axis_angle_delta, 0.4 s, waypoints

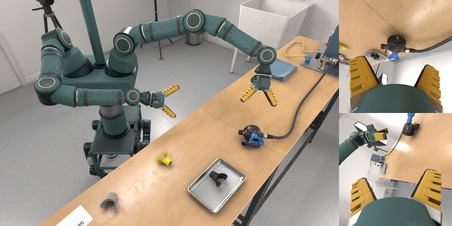R 378 429 132, -9 97 -21, 55 -13 -82, 87. L 424 767 152, 57 -15 -81, 17 98 -6, 87. Camera 1168 414 781, -74 -2 -67, -1 100 -2

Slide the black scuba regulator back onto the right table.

done
